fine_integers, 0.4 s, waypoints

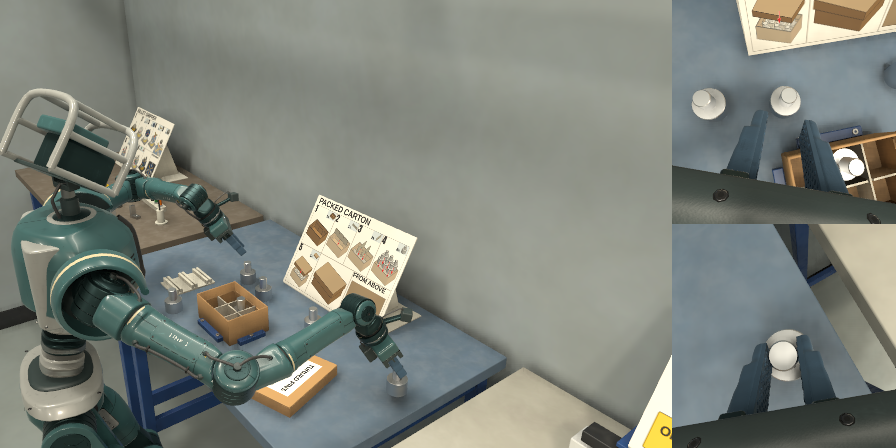R 650 -392 83, 50 -5 -86, -9 -100 0, 23. L 467 196 173, 56 -10 -82, -18 -98 -1, 29. Base. Camera -2 -1373 958, 41 82 -40, 90 -44 1
64960,-39240,8342,30080,-1339,8099,2325,46727,19612,17280,29380,-2703,9258,2947,0,0,0

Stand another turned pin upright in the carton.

56495,-26254,14825,30388,468,8260,1334,46633,19671,17323,29367,-2698,9278,2947,-17,-13,0
